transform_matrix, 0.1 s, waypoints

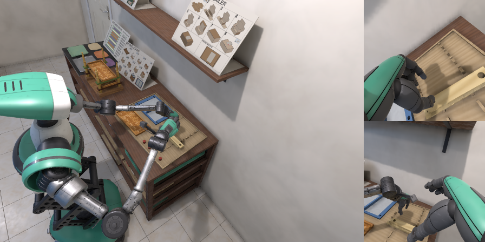R 531 -55 393, 11 63 -77, 84 36 41, 96, tips 15 -12 123, 21 106 124, 4 106 125, -13 107 122, -28 104 102. L 667 146 148, 0 -1 -100, -95 -30 1, 24, tips 15 -20 124, 15 -74 125, 6 -43 75, -10 -40 66, -21 -39 59. Base. Camera 256 -715 1191, 34 60 -72, 92 -37 12
right matrix: -0.535 0.838 0.105 0.531 0.685 0.358 0.635 -0.055 0.494 0.412 -0.766 0.393; gripper: 0.096; thumb: 0.015 -0.012 0.123; index: 0.021 0.106 0.124; middle: 0.004 0.106 0.125; ring: -0.013 0.107 0.122; little: -0.028 0.104 0.102
left matrix: 0.298 -0.954 -0.003 0.667 -0.954 -0.298 -0.013 0.146 0.011 0.007 -1.000 0.148; gripper: 0.024; thumb: 0.015 -0.020 0.124; index: 0.015 -0.074 0.125; middle: 0.006 -0.043 0.075; ring: -0.010 -0.040 0.066; little: -0.021 -0.039 0.059
base: 0.000 0.000 0.000

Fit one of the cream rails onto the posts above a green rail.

right matrix: -0.535 0.838 0.104 0.531 0.684 0.358 0.635 -0.055 0.495 0.412 -0.765 0.393
left matrix: 0.329 -0.944 -0.001 0.667 -0.944 -0.329 -0.012 0.135 0.011 0.005 -1.000 0.129; middle: 0.006 -0.043 0.074
